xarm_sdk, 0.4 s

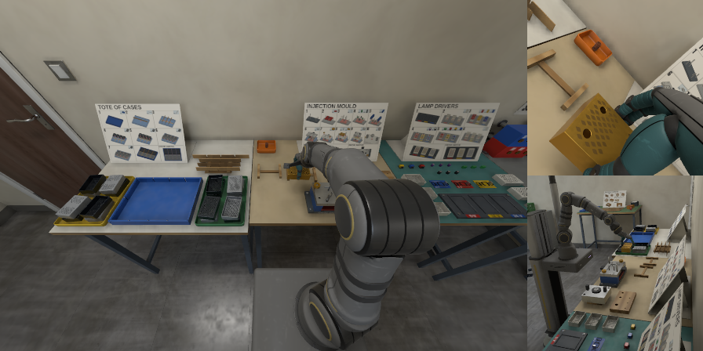R 514 20 153, 0 0 -100, 100 -2 0, 52, tips 13 6 105, 20 71 105, 6 70 106. Base. Head 0 48. Camera 19 159 675, 67 0 -74, 0 -100 0
arm.set_servo_cartesian([513.9, 19.8, 152.5, -179.9, -0.1, 88.8])
arm.set_gripper_position(545)
arm.move_thumb(12.6, 6.2, 104.8)
arm.move_index(20.0, 70.5, 105.4)
arm.move_middle(5.7, 70.4, 105.6)
base.move(0.0, 0.0, 0.0)
head.move(0.0, 48.0)

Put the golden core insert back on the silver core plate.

arm.set_servo_cartesian([498.4, -72.8, 172.6, -179.9, -0.1, 89.3])
arm.set_gripper_position(388)
arm.move_thumb(13.6, 28.6, 101.9)
arm.move_index(19.0, 59.2, 104.4)
arm.move_middle(5.4, 58.0, 103.3)
base.move(-0.1, 0.2, 0.0)
head.move(0.1, 48.1)
